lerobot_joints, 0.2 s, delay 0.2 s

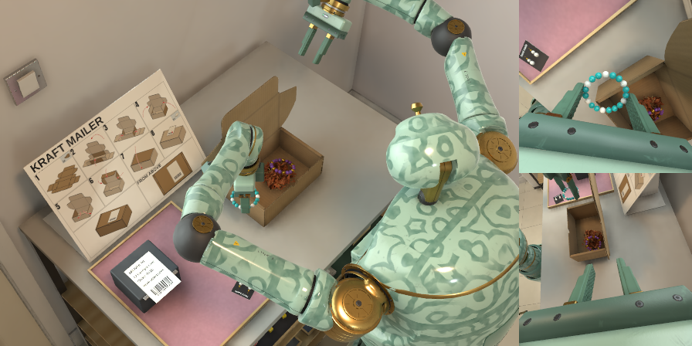R joints 122 43 -106 57 -71 106 -110, 615 -265 271, -1 64 -76, 100 2 0, 36. L joints 118 25 -107 98 -105 95 -96, 505 95 131, -1 1 -100, 68 -74 -1, 69. Torso joints 239. Base. Camera -130 735 1463, 40 -43 -81, -74 -68 0
{"right_j1.pos": 122.1, "right_j2.pos": 43.0, "right_j3.pos": -105.7, "right_j4.pos": 56.9, "right_j5.pos": -71.2, "right_j6.pos": 105.7, "right_j7.pos": -110.4, "right_grip.pos": 33, "left_j1.pos": 118.3, "left_j2.pos": 25.4, "left_j3.pos": -106.7, "left_j4.pos": 98.5, "left_j5.pos": -105.0, "left_j6.pos": 94.8, "left_j7.pos": -96.4, "left_grip.pos": 62, "t1.pos": 238.9, "forward.pos": 0.0, "left.pos": 0.0, "turn_left.pos": 0.0}

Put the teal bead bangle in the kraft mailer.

{"right_j1.pos": 122.0, "right_j2.pos": 43.0, "right_j3.pos": -105.6, "right_j4.pos": 56.9, "right_j5.pos": -71.1, "right_j6.pos": 105.8, "right_j7.pos": -110.5, "right_grip.pos": 33, "left_j1.pos": 115.9, "left_j2.pos": 7.8, "left_j3.pos": -105.2, "left_j4.pos": 79.7, "left_j5.pos": -102.7, "left_j6.pos": 95.7, "left_j7.pos": -103.0, "left_grip.pos": 57, "t1.pos": 238.9, "forward.pos": 0.0, "left.pos": -0.1, "turn_left.pos": 0.0}
